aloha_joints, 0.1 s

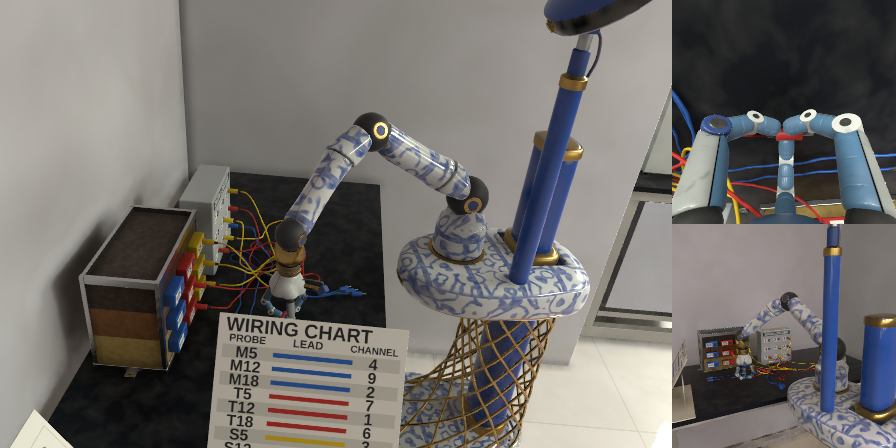R joints 3 52 34 89 -38 50 9, 555 166 22, 1 -3 -100, 80 59 -1, 10, tips 0 -13 131, 10 2 130, -12 10 132. Torso joints 569. Base. Camera 677 1334 990, -17 -85 -50, -99 15 7
[0.056, 0.913, 0.592, 1.561, -0.662, 0.874, 0.160, 0.07, 0.000, -0.013, 0.131, 0.010, 0.002, 0.130, -0.012, 0.010, 0.132, 0.569, 0.000, 0.000, 0.000]

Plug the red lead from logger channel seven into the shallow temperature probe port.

[0.010, 0.928, 0.617, 1.538, -0.676, 0.890, 0.194, 0.00, 0.000, -0.007, 0.127, 0.003, 0.001, 0.126, -0.002, 0.001, 0.124, 0.568, 0.000, 0.000, 0.000]
